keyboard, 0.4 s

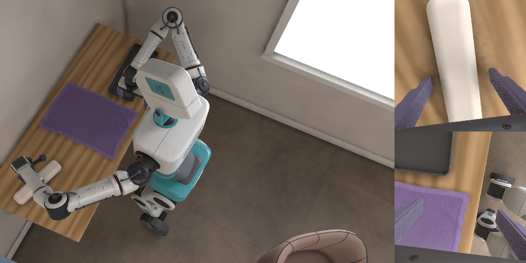R -114 1739 918, 0 100 0, 92 0 -39, 128. L -539 1837 510, 0 100 0, 77 0 -64, 100. Base. Camera 1863, 11 91 40, 99 -12 0

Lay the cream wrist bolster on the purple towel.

L> f1 x40
